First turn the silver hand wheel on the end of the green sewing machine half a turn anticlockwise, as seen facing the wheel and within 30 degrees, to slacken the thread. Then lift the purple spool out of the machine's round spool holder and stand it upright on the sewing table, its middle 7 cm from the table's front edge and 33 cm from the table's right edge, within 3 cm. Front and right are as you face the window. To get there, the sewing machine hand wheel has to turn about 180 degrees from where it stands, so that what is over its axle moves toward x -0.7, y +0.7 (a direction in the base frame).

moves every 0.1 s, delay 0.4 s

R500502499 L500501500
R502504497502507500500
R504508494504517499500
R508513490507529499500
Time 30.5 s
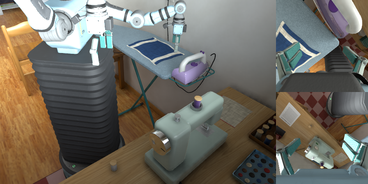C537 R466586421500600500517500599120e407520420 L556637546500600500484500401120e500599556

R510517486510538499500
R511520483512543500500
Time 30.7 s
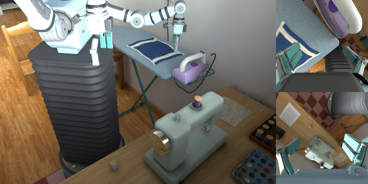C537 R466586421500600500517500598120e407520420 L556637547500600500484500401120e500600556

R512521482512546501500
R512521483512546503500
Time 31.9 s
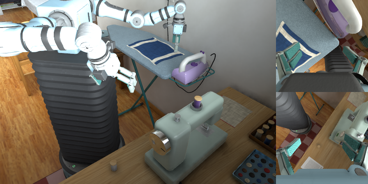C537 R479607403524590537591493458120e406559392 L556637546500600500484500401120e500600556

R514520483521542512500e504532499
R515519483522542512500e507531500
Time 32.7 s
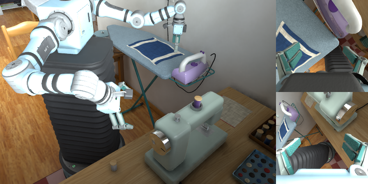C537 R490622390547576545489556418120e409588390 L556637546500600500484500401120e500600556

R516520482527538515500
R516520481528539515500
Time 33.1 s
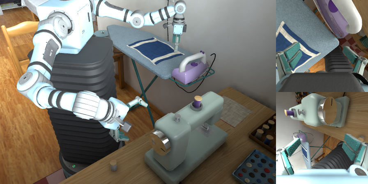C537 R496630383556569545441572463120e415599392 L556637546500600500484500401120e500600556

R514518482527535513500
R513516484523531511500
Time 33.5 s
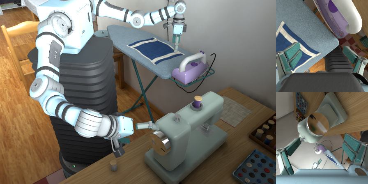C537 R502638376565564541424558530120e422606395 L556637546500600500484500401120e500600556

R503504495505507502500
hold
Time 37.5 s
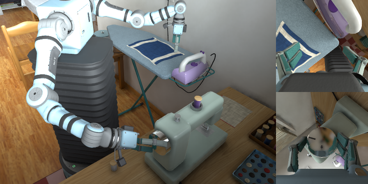C537 R514650374591539513460578548089e412618400 L556637546500600500484500401120e500599556

R501501500485501487500
R501501500484501486500
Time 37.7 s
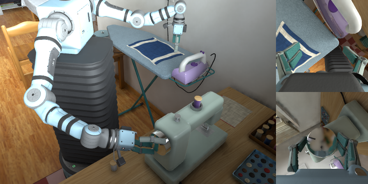C537 R514650374595530508470588537089e410620401 L556637546500600500484500401120e500599556

R501502500483501485500
R501502500481501483500
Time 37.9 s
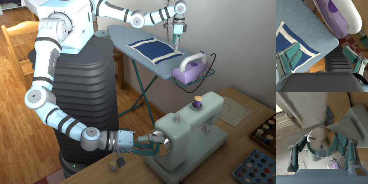C537 R514650374597522506478594527089e409622403 L556637546500600500484500401120e500599556

R501502499479500482500
R501502499482500484500
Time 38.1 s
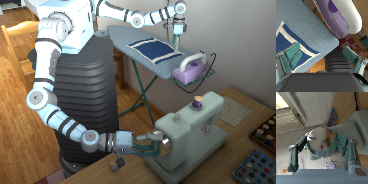C537 R514650374599513503486598516088e410624405 L556637546500600500484500401120e500599556

R501502499488501489515
R501502499494501494500
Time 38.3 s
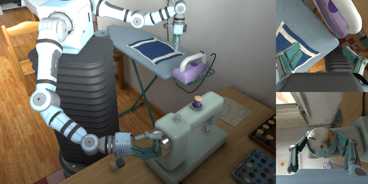C537 R513650374600504502496600504088e412627407 L556637546500600500484500401120e500599556

R501502499498501497500
hold
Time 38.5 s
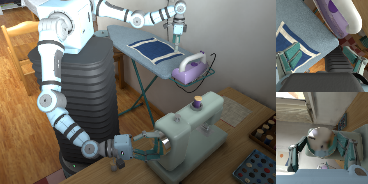C537 R513650374600494502506599492089e417630410 L556637546500600500484500401120e500599556

R501502499502500501500
R501502498510500508500
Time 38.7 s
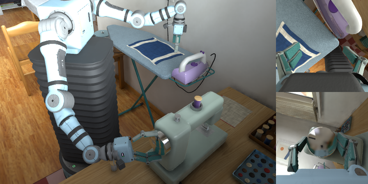C537 R513650374599485504516597480089e423631411 L557637546500600500484500401120e500600556

R500503498519500516500
R499502500524500521500
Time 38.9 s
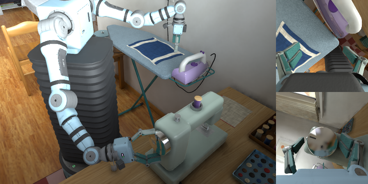C537 R513650374598481504520595476104e426631412 L556637546500600500483500401120e500600556

R498501500525500521500
R499501499524500520500
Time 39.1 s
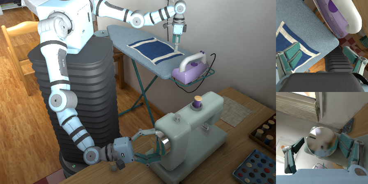C537 R514650374598481504519595477104e425631412 L556637546500600500484500401120e500600556

R501502499522500518500
R501501499520499517500
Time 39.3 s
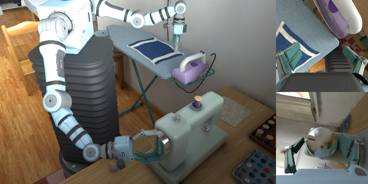C537 R514650374599488503513598485104e418631410 L556637546500600500484500401120e500599556

R501501500521499517500
R500501499523499520500
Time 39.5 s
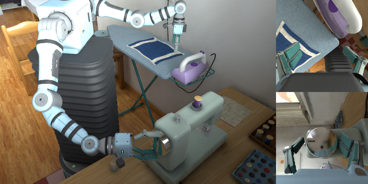C537 R514650374600506502494600507104e411627407 L556637546500600500484500401120e500599556

R500501499526500522500
R499501498529501526500
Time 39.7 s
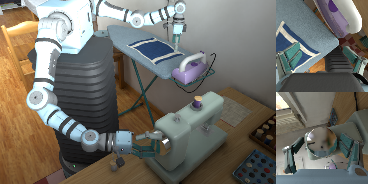C537 R514650374598518504482596523104e410623404 L556637546500600500484500401120e500599556

R500502497531501527500
R500502498527500524500
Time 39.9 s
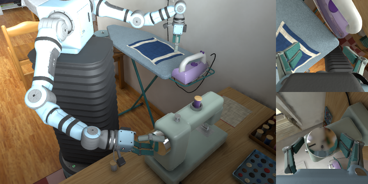C537 R514650374596526507474591533104e410620402 L556637546500600500484500401120e500599556

R501502500521500518479
R501501501512500511500
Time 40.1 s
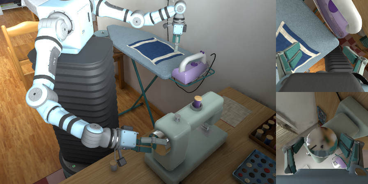C537 R514650374591540515459575551104e414618400 L556637546500600500484500401120e500600556

hold
hold
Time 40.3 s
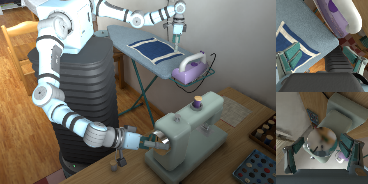C537 R513650373582552524447553566104e422616400 L556637546500600500484500401120e500600556

hold
hold
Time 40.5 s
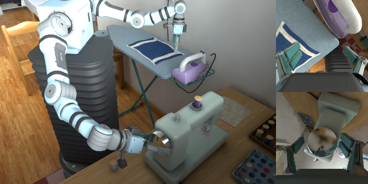C537 R513650373575557533441534573103e432613400 L556637546500600500484500401120e500600556

R501501500498500498500
R501501499492500493500
